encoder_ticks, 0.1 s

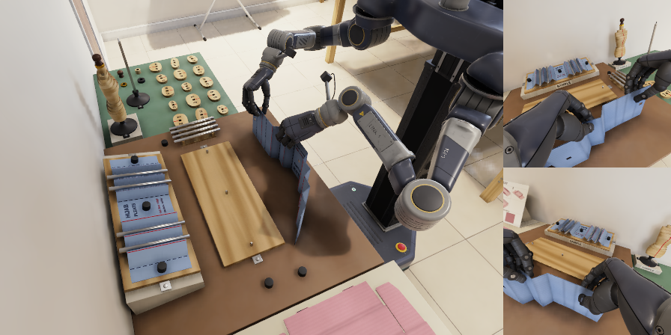R joints 82 63 -81 117 72 -59 33, 461 -203 134, 6 48 -88, 99 7 11, 11, tips 15 34 124, 21 59 126, 4 60 125, -13 60 122, -28 62 110. L joints 24 72 -87 117 32 -74 98, 436 -66 134, 7 -47 -88, -99 5 -10, 0, tips 14 -41 124, 22 -53 126, 4 -55 125, -13 -48 121, -27 -51 110. Torso joints 491. Base. Camera 812 565 790, -26 -62 -74, -92 39 -1
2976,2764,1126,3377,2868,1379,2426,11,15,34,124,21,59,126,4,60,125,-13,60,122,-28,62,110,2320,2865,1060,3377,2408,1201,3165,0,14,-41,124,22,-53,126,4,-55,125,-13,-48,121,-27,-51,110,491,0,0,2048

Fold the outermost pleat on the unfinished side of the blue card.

2978,2767,1132,3368,2896,1376,2395,3,15,38,124,21,53,126,4,56,125,-13,54,122,-28,56,110,2320,2865,1060,3377,2408,1201,3166,0,15,-48,122,21,-47,123,4,-51,123,-13,-48,121,-27,-51,110,491,0,0,2048
